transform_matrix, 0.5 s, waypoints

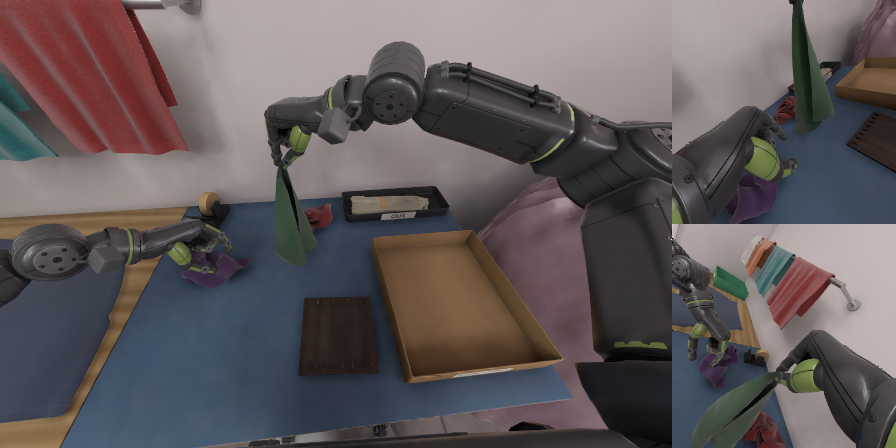R 465 78 1133, 19 37 -91, 44 80 42, 0, tips 14 40 125, 17 50 125, 6 45 63, -10 43 56, -22 42 51. L 393 231 949, 2 -43 -90, -88 42 -21, 20, tips 15 -23 124, 15 -71 126, 6 -44 74, -10 -40 66, -22 -39 60. Base. Head -3 46. Camera 102 -2 1344, 69 -4 -72, -5 -100 0
right matrix: -0.879 0.438 0.190 0.465 0.477 0.795 0.374 0.078 0.013 0.419 -0.908 1.133; gripper: 0.000; thumb: 0.014 0.040 0.125; index: 0.017 0.050 0.125; middle: 0.006 0.045 0.063; ring: -0.010 0.043 0.056; little: -0.022 0.042 0.051
left matrix: -0.474 -0.880 0.015 0.393 -0.800 0.423 -0.425 0.231 0.368 -0.214 -0.905 0.949; gripper: 0.020; thumb: 0.015 -0.023 0.124; index: 0.015 -0.071 0.126; middle: 0.006 -0.044 0.074; ring: -0.010 -0.040 0.066; little: -0.022 -0.039 0.060
base: 0.000 0.000 0.000
head: -0.051 0.805

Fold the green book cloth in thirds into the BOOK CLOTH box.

right matrix: -0.974 0.211 0.085 0.459 0.227 0.880 0.416 0.076 0.013 0.425 -0.905 1.138; thumb: 0.017 0.063 0.116; index: 0.021 0.029 0.116; little: -0.021 0.042 0.051
left matrix: -0.341 -0.937 -0.078 0.397 -0.763 0.324 -0.559 0.223 0.549 -0.131 -0.825 0.959; thumb: 0.015 -0.022 0.124; middle: 0.006 -0.044 0.075; little: -0.021 -0.039 0.060
